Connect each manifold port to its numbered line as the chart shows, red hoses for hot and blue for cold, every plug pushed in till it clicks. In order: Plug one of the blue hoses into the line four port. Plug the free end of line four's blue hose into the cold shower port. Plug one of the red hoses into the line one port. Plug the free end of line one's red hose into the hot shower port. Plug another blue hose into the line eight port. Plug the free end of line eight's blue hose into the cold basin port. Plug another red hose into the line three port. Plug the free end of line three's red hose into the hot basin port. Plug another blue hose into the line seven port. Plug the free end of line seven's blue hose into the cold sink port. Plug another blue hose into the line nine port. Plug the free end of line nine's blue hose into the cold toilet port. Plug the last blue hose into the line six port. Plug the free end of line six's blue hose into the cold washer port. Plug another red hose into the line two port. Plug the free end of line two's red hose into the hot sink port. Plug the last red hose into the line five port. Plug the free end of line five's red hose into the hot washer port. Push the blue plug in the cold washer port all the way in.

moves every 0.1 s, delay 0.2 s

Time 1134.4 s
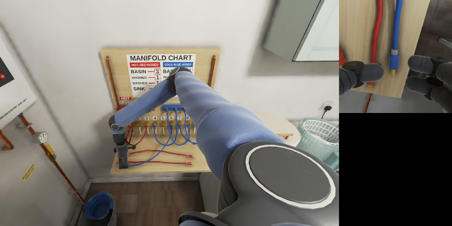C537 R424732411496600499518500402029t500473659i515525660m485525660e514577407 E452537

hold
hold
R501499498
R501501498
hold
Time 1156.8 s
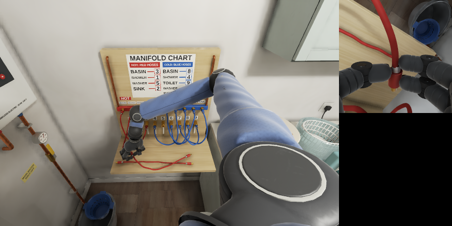C537 R442706406478597514413487452009t500483659i515513660m485516661e560578406 E452537

R521483503500518502500
R522484509500518502500
R522486514500517501500
R515492528500511501500
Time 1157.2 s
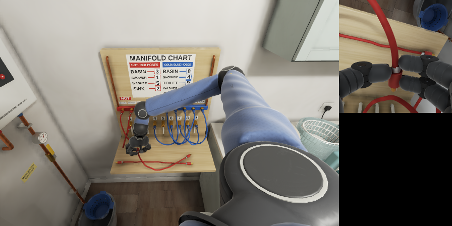C537 R451699408480596519404484478009t500483659i515513660m485516661e569575404 E452537

R505499543500505500500t500511494i500491496m500490495e505496499
R500504550e497498501
R498504550t500512493i500490495m500489494e493500502
R498505550t500514492i500488493m500487493
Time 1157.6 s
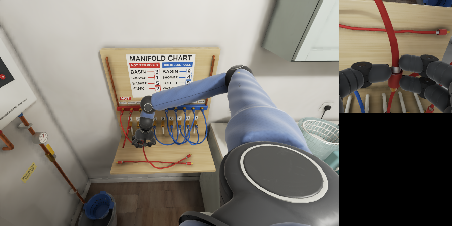C537 R457696421482596522402482495009t500483659i515513660m485516661e574573403 E452537

R496504550t500515491i500487493m500486493
R486507543
R473511536
R467512527e459510506
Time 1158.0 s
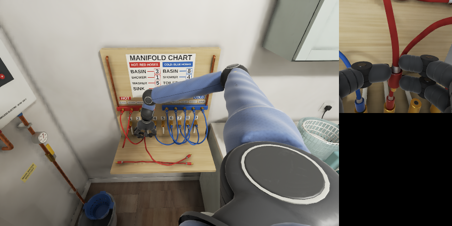C537 R457699444482596521402483495009t500483659i515513661m485516661e570573404 E452537

R468510519e462508505
R475507512e470508503
R484505507
R492501503m500487493
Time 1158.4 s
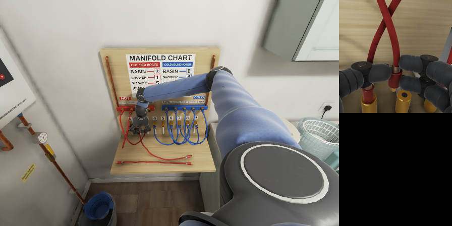C537 R444705458482596521402483495009t500483659i515513660m485516661e554577407 E452537

Rt500511494i500491495m500490495
hold
hold
hold
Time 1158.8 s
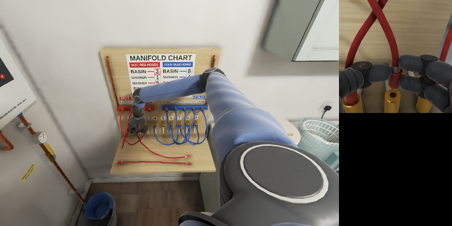C537 R440707460482596522402483495009t500483659i515513661m485516661e550578407 E452537

R498498502502502501500
R498498505503503501500
R500498506503502500500
R500498506
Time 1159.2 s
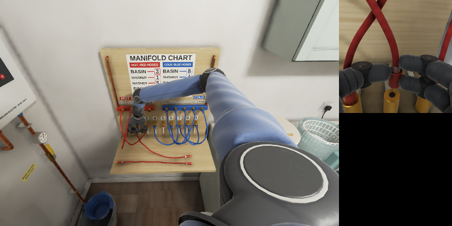C537 R439707461482596523402482496009t500483659i515513661m485516661e550579407 E452537

R500498505t500513493i500490494m500488494
R500498503t500514492i500488494m500487493
R500498501t500515491i500487493m500486493
hold
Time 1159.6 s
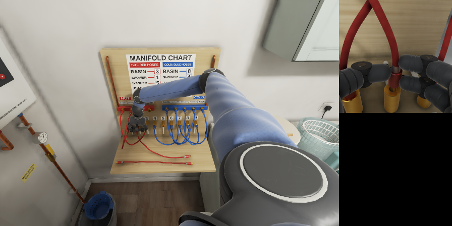C537 R439707464482595526402482497009t500483659i515513661m485516661e549579407 E452537

hold
R500498501
R500498503
R499497505
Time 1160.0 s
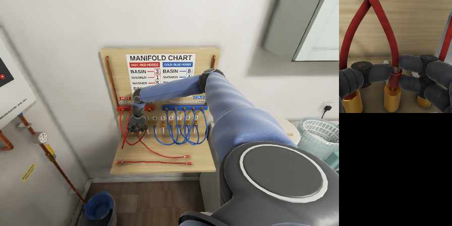C537 R439707464482595526402482497009t500483659i515512660m485516661e549579407 E452537

R499497505
R499497505
R499497506
R499497508
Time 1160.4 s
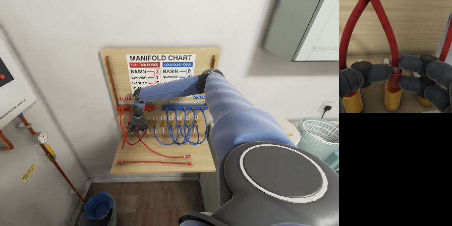C537 R439707466482595526402482497009t500483659i515512660m485516661e548579408 E452537

R499497509
R499497509
R499497510
R500498499
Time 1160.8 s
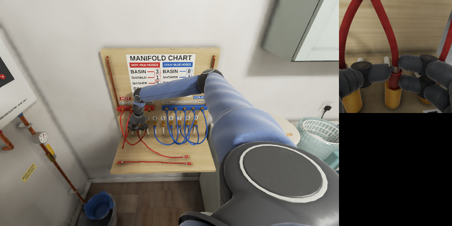C537 R439707468482595526402482497009t500483659i515512660m485516661e547580408 E452537

hold
hold
hold
hold
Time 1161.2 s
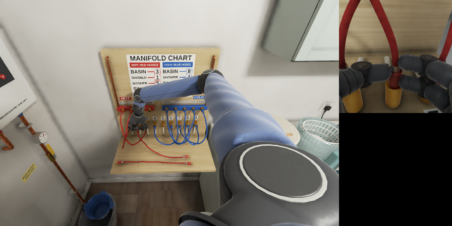C537 R439707468482595526402482498009t500483659i515512661m485516661e548580408 E452537

hold
R499498499499500500500t500516491m500486492
R499498498t500512493i500492495m500490494
Rt500501498i500502498m500499497
Rt500493499i500511499m500508498
R499498497t500490500i500512500m500509499
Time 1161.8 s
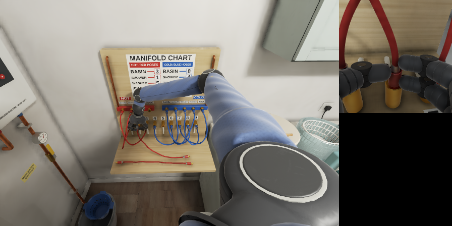C537 R439707468482595526402482498009t500483659i515513661m485516661e548580407 E452537

R500497495t500490501i500511501m500509501
R502495492t500491501i500505500
R505492487t500493501m500501500
R515490480500499499500t500495501
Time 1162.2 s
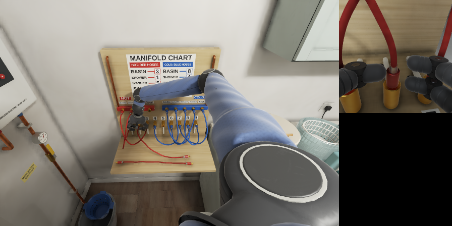C537 R439707467482595525402482498027t500475658i515525660m485524660e548580407 E452537

R526489475499498499500t500506501i500496500m500495500
R533487470498498500500t500513500i500488500m500488500e536492495
R535486464497499500500t500504499i500499500m500499500e538490494
R527488457497499500500t500504498i500498499m500498499e531493494
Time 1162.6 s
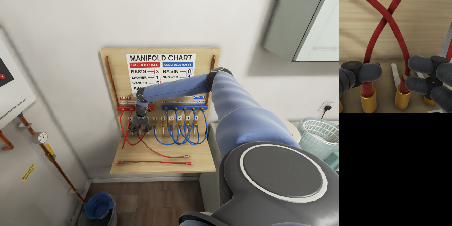C537 R447703458482595524402483496027t500474659i515524660m485523660e557578406 E452537

R515491451t500500499i500497500m500496500e522496495
R506492447t500502500m500495500
R502493446t500503501m500495500
R501493445t500504501i500496500
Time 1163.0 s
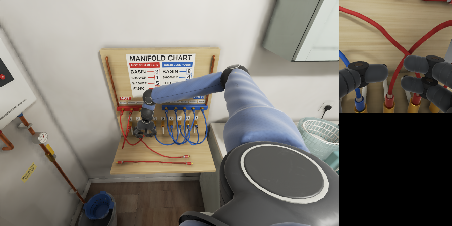C537 R457698439482596522402482496016t500480658i515518660m485517660e571573404 E452537

R503493447499501499500t500504500
R511499456499505499500t500502498i500498499m500497499
R518506466499510499500t500506496i500494497m500494497e505502498
R525513480499515499500t500501500i500499500m500499500e506501498
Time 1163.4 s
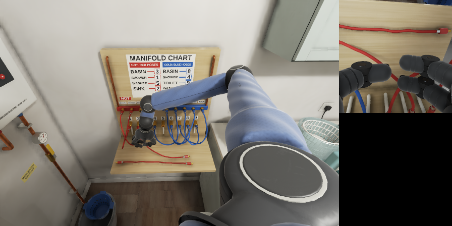C537 R458696416482596522402483497008t500484659i515514660m485514660e575574403 E452537

R529517492499518499500t500501500i500499500m500499500e508505496
R530518497499518498500t500497501i500504501m500504501
R530518497499518498500t500492501i500509501m500510501
R531517497499518499500t500488502i500512501m500513501
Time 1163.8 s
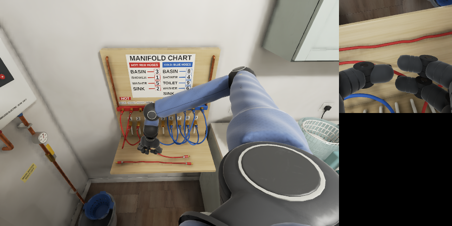C537 R470702409489596524404484521003t500486657i515512659m485511659e578575402 E452537

R531517497500518499500i500510501m500511501
R530517497500518499500
R529517498499518499500t500498500
R530517499499518498500
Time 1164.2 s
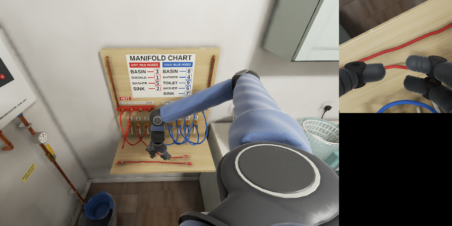C537 R484711408498597525413486547026t500475659i515523660m485523660e582578400 E452537

R530517500499518498500
R531517500499519499500e507501497
R530516501499519499500
R529515502499518499500
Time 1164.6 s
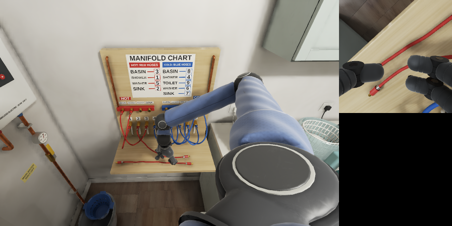C537 R498719408507597523430488570029t500473659i515525660m485525660e585580398 E452537

R530516502499518499500
R530516502499518500500
R529516503499518500500
R529515504499518500500
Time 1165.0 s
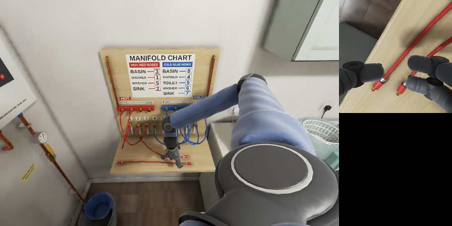C537 R511727409514597518452491587029t500473659i515525660m485525660e589580397 E452537

R529515506499518500500
R526513515499516500500
R521510525499513500500
R512505533499508500500e495500502
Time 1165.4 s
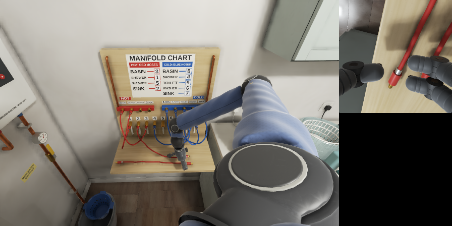C537 R524735412518598512478492597029t500473659i515525660m485525660e593582395 E452537

R503500536e490500504
R499498530
R499498520
R499497509
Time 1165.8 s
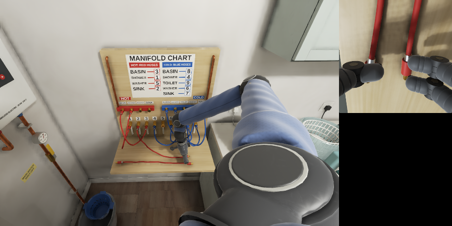C537 R528738427519598509488493599029t500473659i515525660m485525660e592582395 E452537

R500497502
hold
hold
R500499498496499499500t500504500i500497500m500497500
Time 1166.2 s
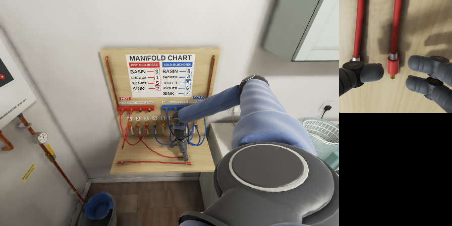C537 R528738431519598510488493599029t500473659i515525660m485525660e591582395 E452537

R500500498492498498500t500504499i500498499m500498499
R500505499t500503500i500497500m500497500
R500511499497500499500t500502499i500498499m500498499
R501514499t500500501i500499500m500499500
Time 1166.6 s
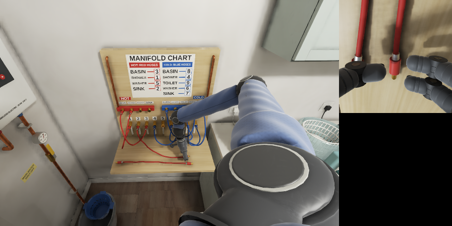C537 R528738431520598504486499599024t500477658i515523660m485523660e589583396 E452537

R500513499t500501499i500498499m500498499
R500509499t500499500i500500501m500500501
R500505499
Ri500501501
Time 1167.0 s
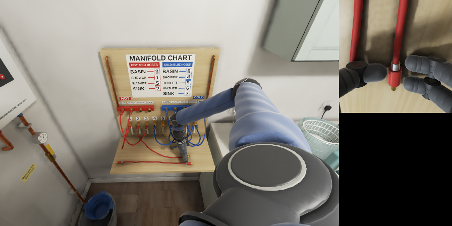C537 R528745431521598503486500599021t500478658i515521660m485521659e585586397 E452537

R500501498
Rt500504501i500498502m500495500
Rt500505501i500497502
Rt500505500m500494500
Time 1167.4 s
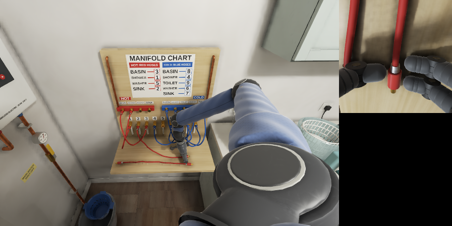C537 R528746431521598503486500599022t500477658i515520658m485521661e585587397 E452537

Rt500504500i500497502m500494500
Rt500499499i500497501m500499499
Ri500497502
Ri500497501
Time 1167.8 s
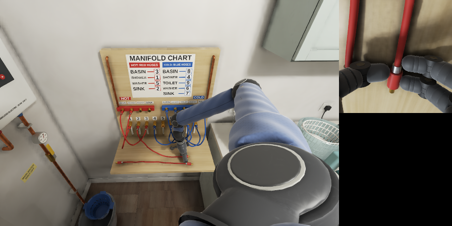C537 R528746431521598503486500599013t500481659i515517659m485516661e585587397 E452537

Ri500497502
Ri500497502
Rt500501500i500502502
Rt500507497i500498499m500496498
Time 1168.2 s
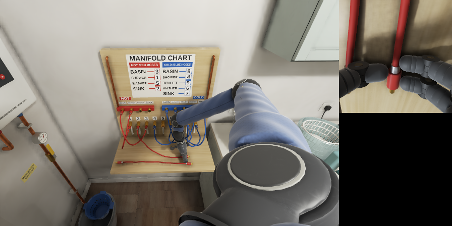C537 R528746431520598503486500599014t500479659i515514659m485517660e585587397 E452537

Rt500512494i500494497m500491496
Rt500515492i500490496m500488494
hold
hold
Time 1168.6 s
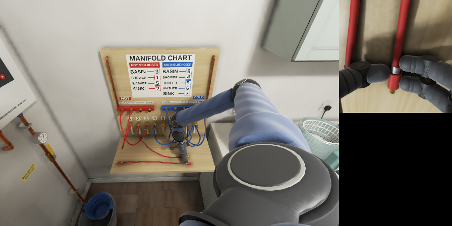C537 R528746431521598503486500599010t500482658i515514658m485516659e585587397 E452537

Rt500513493
hold
R500496498i500490496m500488495
R500492498
R500485499
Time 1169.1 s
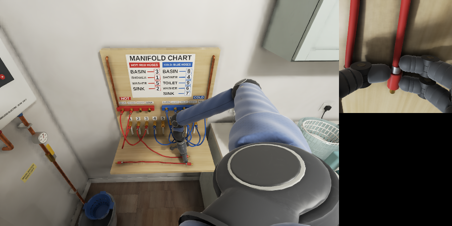C537 R528746431521598503486500599009t500483658i515513658m485515659e585587397 E452537

R499481496
R492486485e500495501
R484493471e494500502
R476496461e490504503
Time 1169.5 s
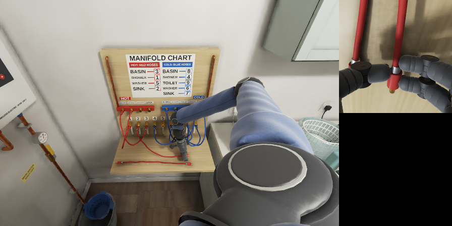C537 R528740429521598503486500599009t500483658i515513659m485515660e587585396 E452537

R473494456499498500500e489505503
R473483463499491500500e492500503
R474472472500485500500e494495503
R475466480500482500500
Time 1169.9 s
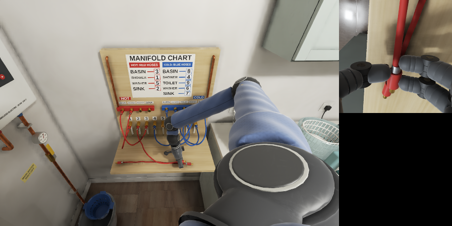C537 R517738413520598504482500598009t500483658i515513659m485515660e585585397 E452537

R477464485499481500500
R477464490499482500500
R477464493499482500500
R476463497500481500500
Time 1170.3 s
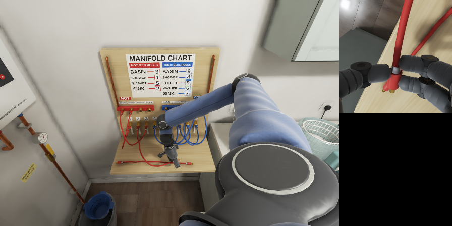C537 R506723406518598509456499590009t500483658i515513659m485515660e583581399 E452537

R477464500500481500500e493488504
R477464504500482500500
R477464508499482499500
R477464511499481499500
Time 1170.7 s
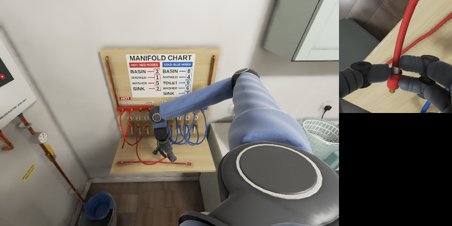C537 R496707406513598514432499573009t500483658i515513659m485515660e582576400 E452537

R477464515500481500500
R477464519500482500500
R477463522499482500500
R477463525499481500500e494486503
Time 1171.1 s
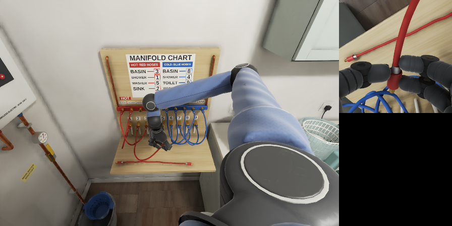C537 R486691413509598517414499550009t500483658i515513659m485515660e579572402 E452537

R478464527499482500500
R477463529500482500500
R477463530500481500500
R477463530500482500500
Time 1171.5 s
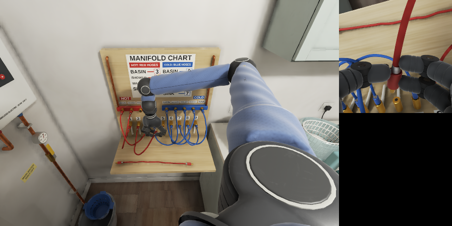C537 R475676425504599517403500524009t500483658i515513659m485515660e576566403 E452537

R478467531499483500500e484486505
R484485537500488500500e482483505
R490503543501493500500e481483505
R496513542e483492504
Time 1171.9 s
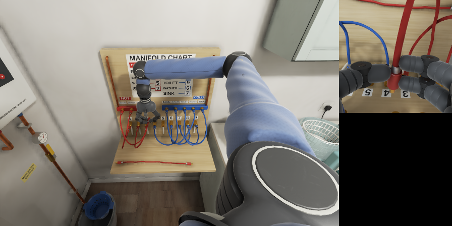C537 R466662440500599515400500497009t500483658i515513659m485515660e571560405 E452537

R499514535e487502503
R501512524
R501507514
R501502505
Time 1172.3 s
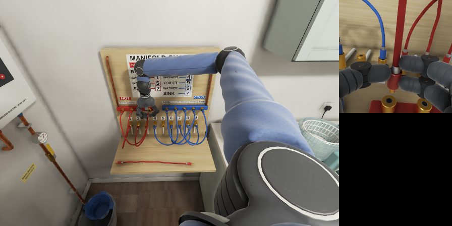C537 R464668457500599515400501493009t500483658i515513659m485515660e564556406 E452537

R500499500t500513493
Rt500510495i500492497m500491496
hold
hold
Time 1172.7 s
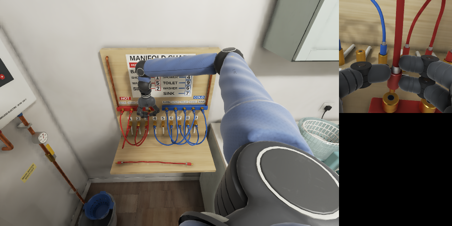C537 R464669461499599516400500493009t500483658i515513659m485515660e562557407 E452537

R501500502502500500500
R501500506504500500500
R500499507
R500498506
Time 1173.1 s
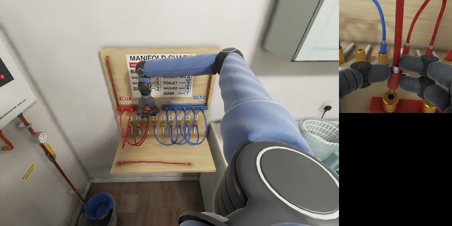C537 R464670462499598518400501493009t500482658i515513660m485515660e562557407 E452537

R500498504501499501500
R500498503
hold
hold
